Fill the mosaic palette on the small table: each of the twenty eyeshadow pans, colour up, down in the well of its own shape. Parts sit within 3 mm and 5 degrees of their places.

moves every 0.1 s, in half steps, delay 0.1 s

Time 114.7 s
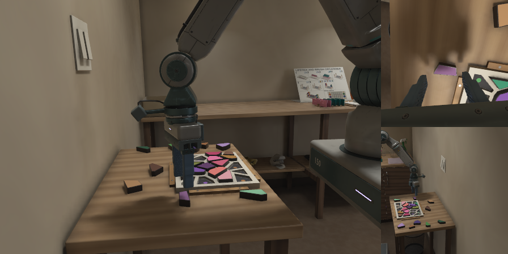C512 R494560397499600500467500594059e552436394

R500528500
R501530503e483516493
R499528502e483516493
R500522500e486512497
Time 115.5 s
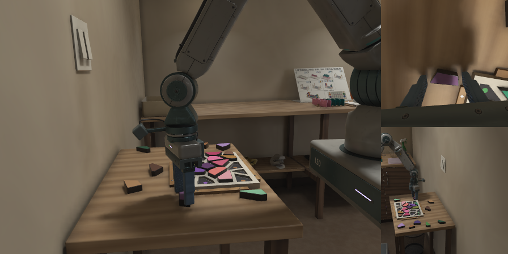C512 R494569398499600500466500594059e546440393

R500500500
R500500500500500500482
hold
hold
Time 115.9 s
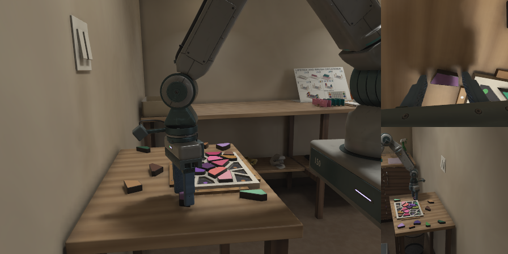C512 R494569397499600500466500594048e546440393

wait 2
R500494500
R500484500
R501472503
R500460504500504500500
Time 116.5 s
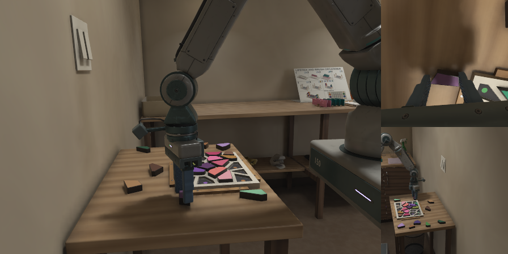C512 R494568397499600500466500594047e547440393

R502458516500516500500
R504464534500530500500
R508478557498550499500
R508490578500568500500
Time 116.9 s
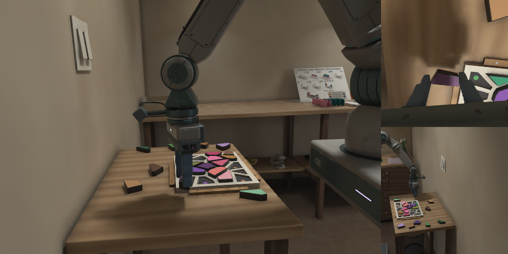C512 R494560401499600500477500597047e552435394

R512498591500580500500
R512500595500584500500e491504512
R512500597500586500500
R512502597501586498500
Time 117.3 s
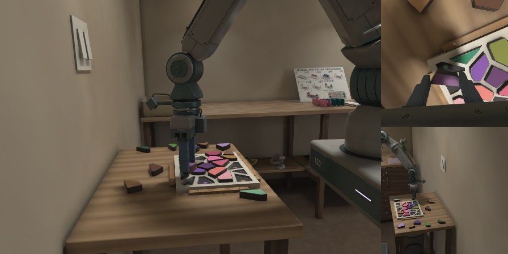C512 R497558419499600500533501595047e552435398

R514502598501586498500
R512500597500586500500
R510502590500580500500
R509506581500572500500
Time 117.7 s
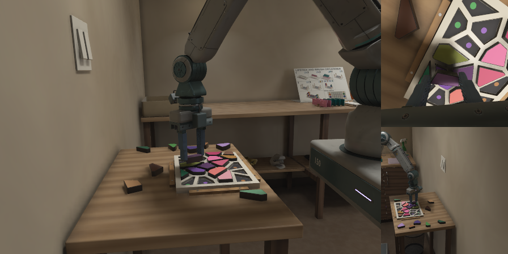C512 R500559440499600500583501556047e548437402

R508514561500556500500
R506522541500536500500
R503524520500518500500
R502520507
